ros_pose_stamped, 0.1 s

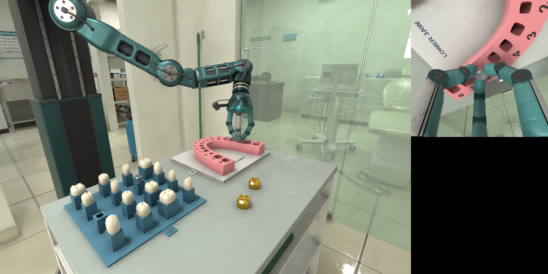R 506 319 63, 0 0 -100, -41 91 0, 14, tips 0 -14 152, 15 8 153, -13 8 152. Base. Camera 875 -358 321, -58 75 -32, 79 61 -2
pose: {position: {x: 0.5064, y: 0.3188, z: 0.0633}, orientation: {x: -0.207, y: 0.978, z: 0.000, w: 0.000}}
gripper: {position: 0.0138}
thumb: {thumb_x: 0.0000, thumb_y: -0.0135, thumb_z: 0.1523}
index: {index_x: 0.0146, index_y: 0.0084, index_z: 0.1527}
middle: {middle_x: -0.0133, middle_y: 0.0077, middle_z: 0.1521}
base: {forward: 0.0000, left: 0.0000, turn_left: 0.000}

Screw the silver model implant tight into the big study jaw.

pose: {position: {x: 0.5067, y: 0.3202, z: 0.0638}, orientation: {x: -0.151, y: 0.989, z: 0.000, w: 0.000}}
gripper: {position: 0.0157}
thumb: {thumb_x: 0.0000, thumb_y: -0.0139, thumb_z: 0.1520}
index: {index_x: 0.0150, index_y: 0.0081, index_z: 0.1523}
middle: {middle_x: -0.0138, middle_y: 0.0079, middle_z: 0.1519}
